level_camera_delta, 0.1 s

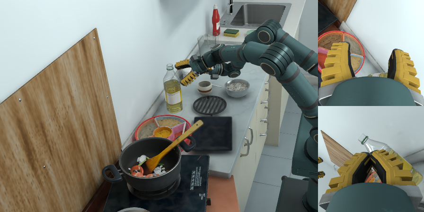R 92 1004 1864, -95 -26 -16, -30 67 68, 0. L -4 857 1545, -90 43 4, -19 -47 86, 62. Camera 1212, -6 55 84, 99 12 0

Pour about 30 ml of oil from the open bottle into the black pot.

R512505507482501492501 L507511540487509508499
